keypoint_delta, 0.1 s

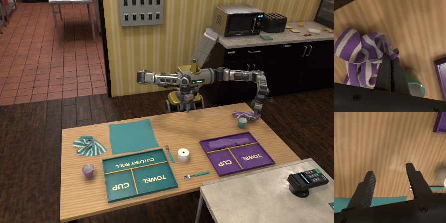R 159 1006 1427, 5 98 -17, 60 -16 -79, 51. L 678 1090 1506, 0 100 0, -32 0 -95, 2. Base. Camera 1178, 2 58 81, 100 -4 0

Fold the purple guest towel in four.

R500500500 L506469511490500496490501505 B500500500
